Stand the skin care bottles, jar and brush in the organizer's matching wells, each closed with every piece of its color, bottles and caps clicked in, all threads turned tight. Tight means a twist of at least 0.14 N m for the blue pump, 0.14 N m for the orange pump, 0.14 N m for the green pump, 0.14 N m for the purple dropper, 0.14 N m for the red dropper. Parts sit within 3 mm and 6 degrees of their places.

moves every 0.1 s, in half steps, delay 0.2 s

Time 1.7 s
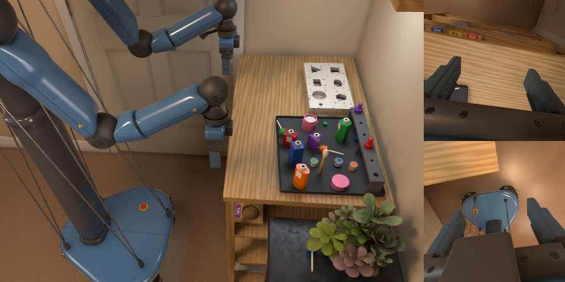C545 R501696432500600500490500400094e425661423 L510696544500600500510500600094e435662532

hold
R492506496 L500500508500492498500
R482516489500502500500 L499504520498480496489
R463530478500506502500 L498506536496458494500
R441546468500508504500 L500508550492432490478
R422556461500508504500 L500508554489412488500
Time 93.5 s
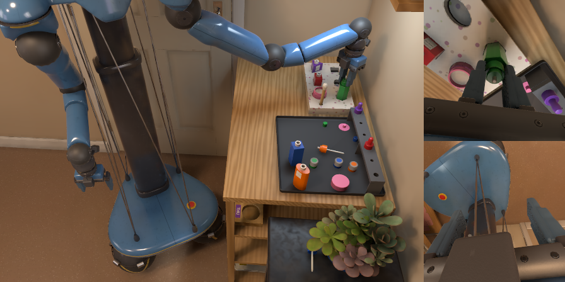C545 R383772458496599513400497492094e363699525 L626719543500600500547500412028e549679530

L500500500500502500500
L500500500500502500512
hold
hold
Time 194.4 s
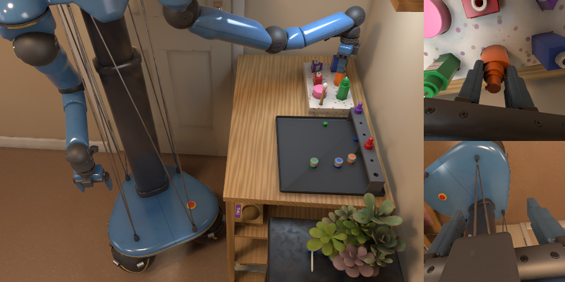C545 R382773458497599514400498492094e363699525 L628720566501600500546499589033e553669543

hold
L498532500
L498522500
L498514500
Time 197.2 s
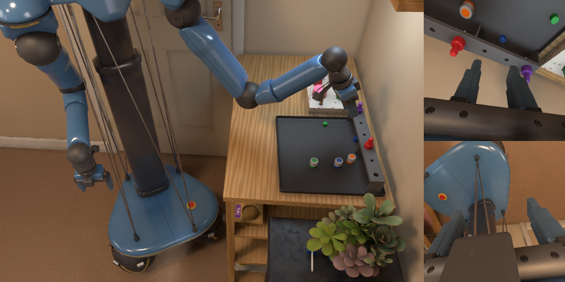C545 R383772458496599513400497492094e363699525 L613707477540592500484507598039e528698500

L506586444501502512500
L511590468503502514500
L515584487503500514500
L514562499502500510500
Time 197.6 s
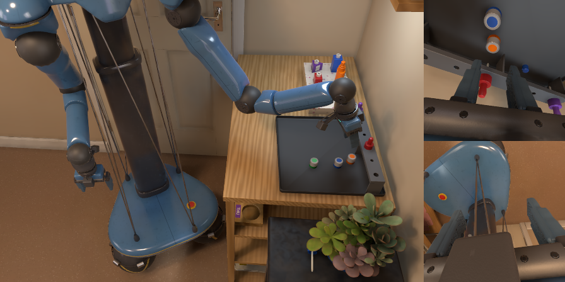C545 R383772458496599513400497492094e363699525 L614725463531595502484503599039e528696494

L510538502502500504500
L504518502
hold
L500500502
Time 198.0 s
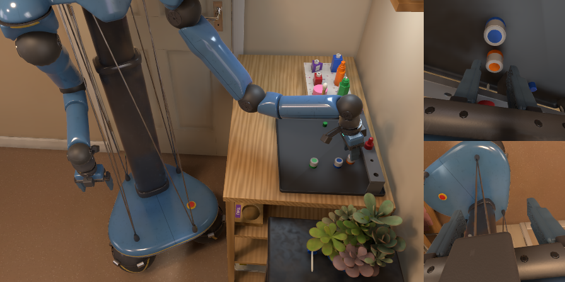C545 R383772458496599513400497492094e363699525 L616735462526596504483500599039e530695493

hold
hold
hold
L504514500500500502500
L508530502
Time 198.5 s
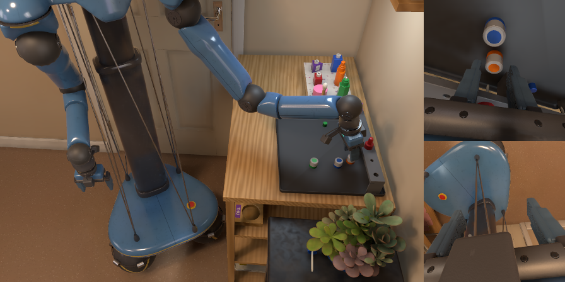C545 R383772458496599513400497492094e363699525 L616735463526596504483500599039e530695493

L510534502
L510530502500500500480
L506516502
hold
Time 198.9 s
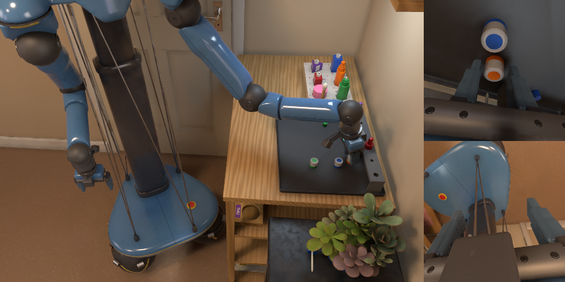C545 R383772458496599513400497492094e363699525 L618742463525597504483500599039e531694494

hold
L498500500
hold
L500498500
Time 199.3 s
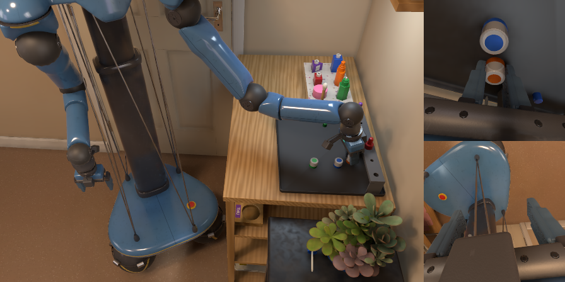C545 R383772458496599513400497492094e363699525 L618742463525597504483500599027e531694494

L500484500
L500466500500500500490
L500448500
L500436500
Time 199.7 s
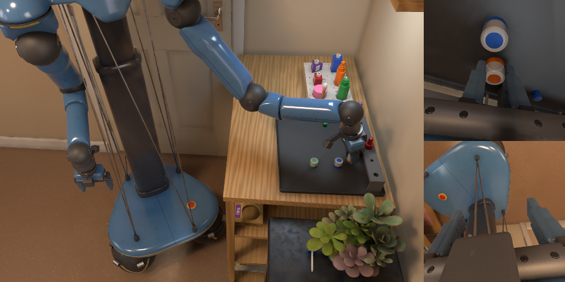C545 R383772458496599513400497492094e363699525 L618740463525597504483500599027e531694494

L500432500
L502434506
L503440526
L504446552500498500500
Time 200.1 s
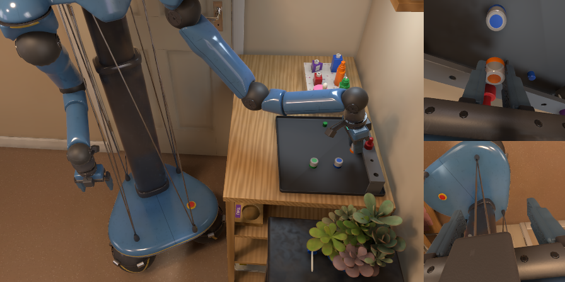C545 R383772458496599513400497492094e363699525 L618724463525597504483500599027e534691493

L508452586500494500500
L511458615500492500500
L513464627500492502500
L513470631500492502500
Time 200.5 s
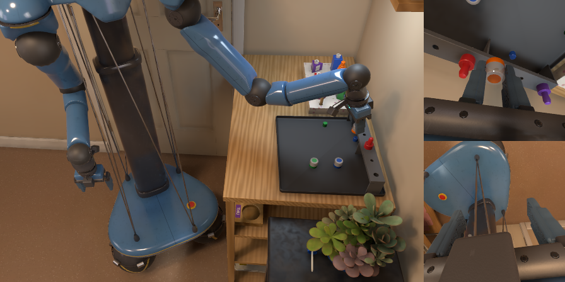C545 R383772458496599513400497492094e363699525 L620714478525597505481500598027e536691497

L513472631502490500500
L513474631502488500500
L512474633502488500500
L512474633500488500500
